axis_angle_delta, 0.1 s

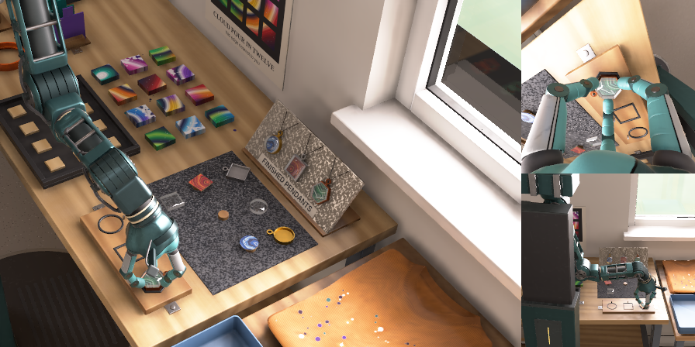R 169 -413 37, 0 0 -100, -64 77 0, 35, tips 0 -25 153, 22 13 153, -23 13 153. Base. Camera -185 -1383 1300, 36 62 -69, 90 -44 7

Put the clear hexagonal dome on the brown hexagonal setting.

position: 0.0 0.0 0.4; gripper: 3.8; thumb: 0.0 -0.1 0.0; index: 0.2 0.1 0.0; middle: -0.2 0.1 0.0
base: 0.0 0.0 0.0
